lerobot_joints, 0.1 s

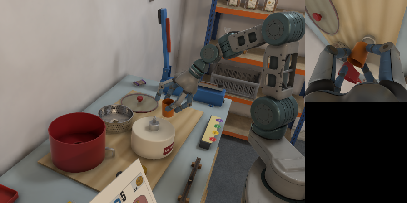R joints 59 -23 5 127 -33 27 -133, 527 -211 132, 48 24 -84, -46 89 -1, 44, tips 0 -32 157, 50 0 157, 0 30 160, -49 0 157. Torso joints 555. Base. Camera 272 756 695, 28 -83 -49, -93 -36 9
{"j1.pos": 58.7, "j2.pos": -23.1, "j3.pos": 4.5, "j4.pos": 127.4, "j5.pos": -32.6, "j6.pos": 27.2, "j7.pos": -132.6, "grip.pos": 27, "thumb_x.pos": 0.0, "thumb_y.pos": -32.2, "thumb_z.pos": 156.7, "index_x.pos": 49.9, "index_y.pos": 0.0, "index_z.pos": 157.0, "middle_x.pos": 0.0, "middle_y.pos": 30.4, "middle_z.pos": 160.0, "ring_x.pos": -49.3, "ring_y.pos": 0.0, "ring_z.pos": 157.2, "t1.pos": 555.5, "forward.pos": 0.0, "left.pos": 0.0, "turn_left.pos": 0.0}

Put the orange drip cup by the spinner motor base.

{"j1.pos": 58.7, "j2.pos": -24.2, "j3.pos": 9.1, "j4.pos": 125.4, "j5.pos": -34.1, "j6.pos": 29.4, "j7.pos": -139.4, "grip.pos": 18, "thumb_x.pos": 0.0, "thumb_y.pos": -27.0, "thumb_z.pos": 155.3, "index_x.pos": 50.1, "index_y.pos": 0.0, "index_z.pos": 156.7, "middle_x.pos": 0.0, "middle_y.pos": 21.9, "middle_z.pos": 157.3, "ring_x.pos": -49.6, "ring_y.pos": 0.0, "ring_z.pos": 157.3, "t1.pos": 555.5, "forward.pos": 0.0, "left.pos": 0.0, "turn_left.pos": 0.0}
